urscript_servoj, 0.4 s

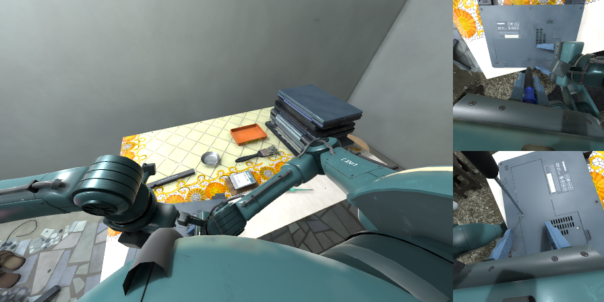R joints 59 31 -108 126 28 -51 35, 264 32 39, 15 56 -82, 97 -25 1, 66. L joints 77 30 -83 137 82 -99 78, 264 75 192, 1 1 -100, -46 -89 -1, 17. Torso joints 382. Base. Head -20 45. Camera 105 -28 573, 67 -24 -71, -34 -94 0
servoj([1.0274, 0.5468, -1.8773, 2.1970, 0.4912, -0.8848, 0.6114]) # right
rq_move(103) # right
servoj([1.3469, 0.5181, -1.4461, 2.3833, 1.4361, -1.7282, 1.3613]) # left
rq_move(217) # left
set_torso([0.382])
set_base([0.000, 0.000, 0.0000])
set_head([-0.3506, 0.7842])

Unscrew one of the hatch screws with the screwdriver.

servoj([1.0234, 0.5439, -1.8780, 2.1911, 0.4833, -0.8869, 0.6129]) # right
servoj([1.3386, 0.5127, -1.4545, 2.3705, 1.4267, -1.7188, 2.3535]) # left
rq_move(255) # left
set_base([0.000, 0.000, 0.0002])
